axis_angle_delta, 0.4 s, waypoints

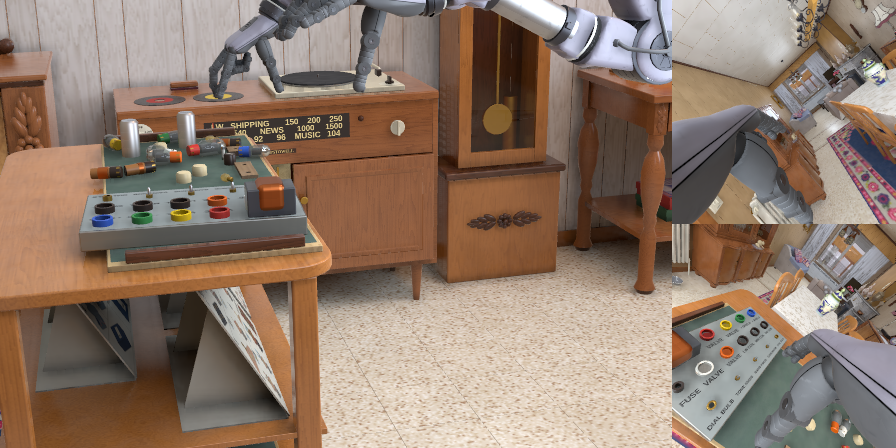R 403 -394 232, 0 0 -100, 100 0 0, 96, tips 15 -12 123, 26 105 124, 5 106 125, -11 40 66, -27 37 60. L 455 281 388, 59 4 -80, -80 5 -59, 96, tips 15 12 123, 26 -105 124, 5 -106 125, -16 -106 122, -40 -102 103. Base. Camera 807 1468 573, -28 -91 -31, -95 30 -2

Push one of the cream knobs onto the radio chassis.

right position: 0.0 0.0 0.0; rotation: 0.97 -0.25 0.06 0.1; thumb: 0.0 0.0 0.0; index: 0.0 0.0 0.0; ring: 0.0 0.0 0.0; little: 0.0 0.0 0.1
left position: 0.0 0.0 0.0; rotation: 0.82 0.09 0.57 0.1
base: 1.4 -7.7 3.0
